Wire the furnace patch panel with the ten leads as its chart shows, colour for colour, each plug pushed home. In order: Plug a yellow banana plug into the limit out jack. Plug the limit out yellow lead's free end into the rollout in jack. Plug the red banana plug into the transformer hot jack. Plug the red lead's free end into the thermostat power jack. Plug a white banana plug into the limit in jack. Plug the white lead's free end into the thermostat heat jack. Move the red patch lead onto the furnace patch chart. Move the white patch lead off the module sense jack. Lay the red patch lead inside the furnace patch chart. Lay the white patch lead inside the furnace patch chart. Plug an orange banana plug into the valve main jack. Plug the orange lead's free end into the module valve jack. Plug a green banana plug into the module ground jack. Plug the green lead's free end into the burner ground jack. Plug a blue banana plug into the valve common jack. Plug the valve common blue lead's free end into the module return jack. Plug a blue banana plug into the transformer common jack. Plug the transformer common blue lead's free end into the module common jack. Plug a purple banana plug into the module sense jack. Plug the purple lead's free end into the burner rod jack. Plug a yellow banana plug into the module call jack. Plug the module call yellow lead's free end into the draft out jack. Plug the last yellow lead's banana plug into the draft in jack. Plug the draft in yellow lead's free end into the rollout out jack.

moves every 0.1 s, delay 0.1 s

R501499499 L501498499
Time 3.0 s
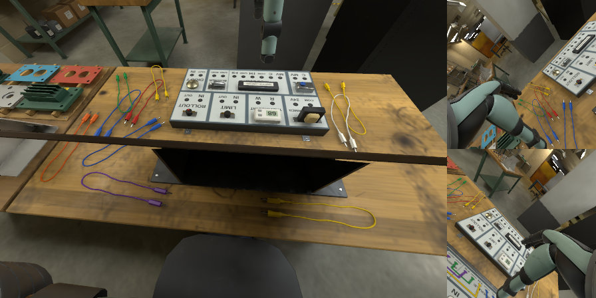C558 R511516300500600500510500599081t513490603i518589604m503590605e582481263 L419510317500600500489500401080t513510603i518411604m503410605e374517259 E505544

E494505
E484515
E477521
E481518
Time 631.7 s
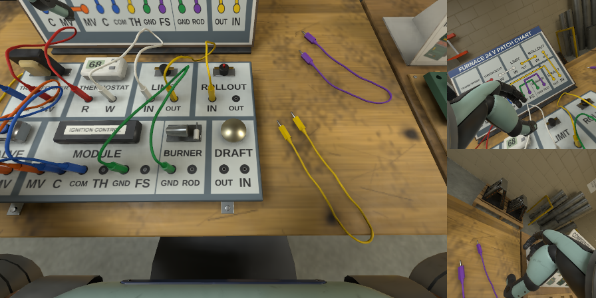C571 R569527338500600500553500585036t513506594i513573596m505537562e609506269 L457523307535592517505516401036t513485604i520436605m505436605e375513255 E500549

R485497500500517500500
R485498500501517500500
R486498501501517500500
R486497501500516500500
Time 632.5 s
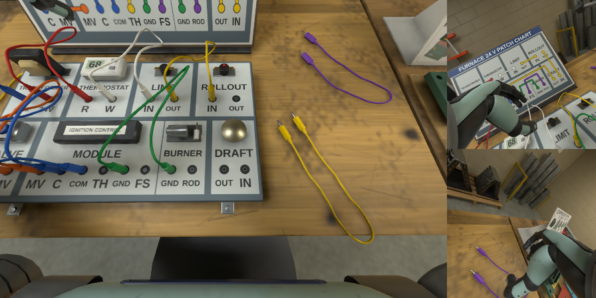C571 R557526339500600500587500549036t513506594i513573596m505537562e589491274 L457523307535592517505516401036t513485604i520436605m505436605e375513255 E500549

R499499499500502500500
hold
hold
hold
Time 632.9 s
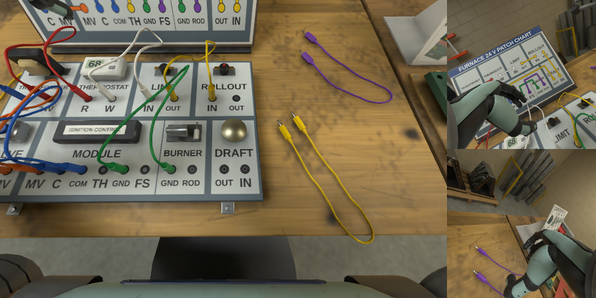C571 R556526339500600500589500545036t513506594i513573596m505537562e587488274 L457523307535592516505516401036t513485604i520436605m505436605e375513255 E500549

hold
hold
R500509499t500506497i500495496
R500522499t501511497i501490496
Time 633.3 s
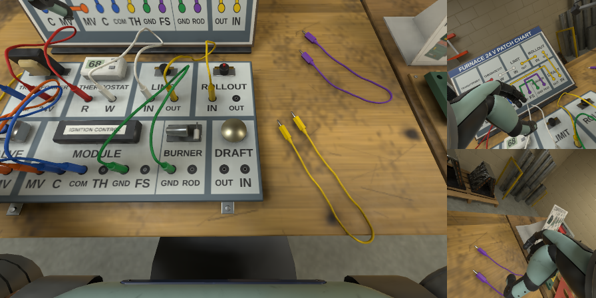C571 R556526339500600500589500545036t513506594i513573596m505537562e587488274 L457523307535592517505516401036t513485604i520436605m505436605e375513255 E500549

R501534500500499500500t501511497i501489497
R501543500t499500500i500500499
R501547500500499500500t500500499i500498499
R501547500t500502499i500498499
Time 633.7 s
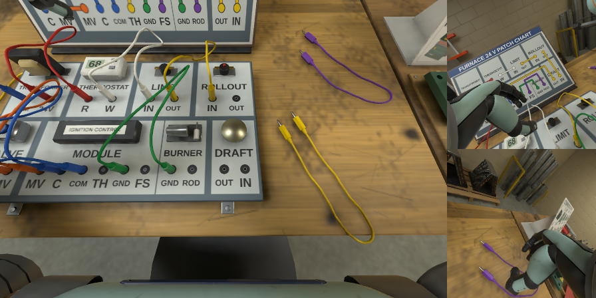C571 R556541340501600500589500546022t514515591i514563592m505537562e589494277 L457523307535592516505516401036t513485604i520436605m505436605e375513255 E500549

R501544500500499501500i500496500
R501541499t500504499e505525511
R501534499t500501500i500498500
R500527499i500499500
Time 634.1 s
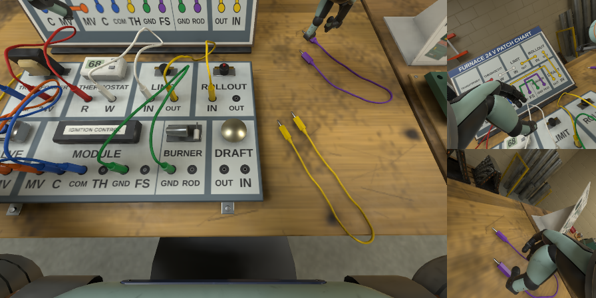C571 R556562340500600500588500547019t514517590i514561592m505537562e592503282 L457523306535592517505516401036t513485604i520436605m505436605e375513255 E500549

R500521499i500498499
R500516499t500501500i500501500
R500511499t500501500i500501500
R501507499
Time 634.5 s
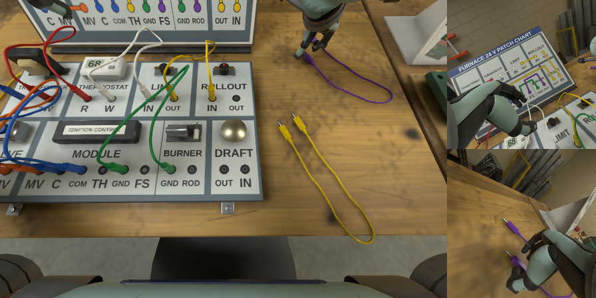C571 R556573340500600500588500547018t514517590i514560591m505537562e592509284 L457522306535592517505516401036t513485604i520436605m505436605e375513255 E500549

R501503498
hold
hold
R500499499t501502500i500498500
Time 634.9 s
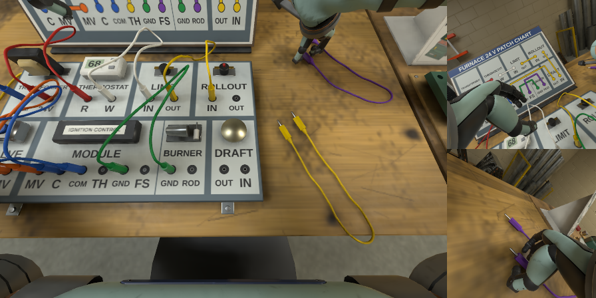C571 R556575340500600500588500547018t514518590i514561591m505537562e592510284 L457523306535592517505516401036t513485604i520436605m505436605e375513255 E500549

Rt501505500i501495500
hold
Ri500496500
Ri500496501
Rt500501500i500496501
